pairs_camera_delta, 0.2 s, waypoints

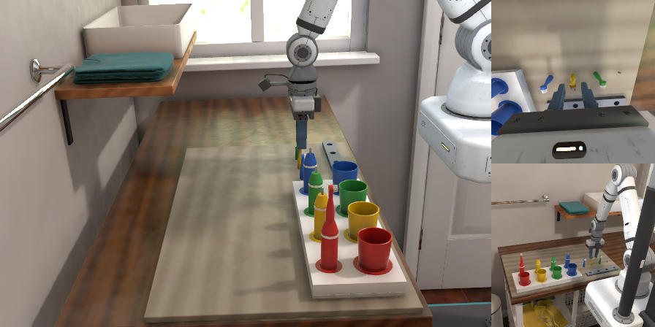R 136 -55 1335, 3 92 39, -1 -39 92, 31. Base. Camera 570, -4 -92 -40

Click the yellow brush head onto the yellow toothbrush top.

position x=+1 y=+32 z=+14 | base forward=+0 left=+0 turn_left=+0.0
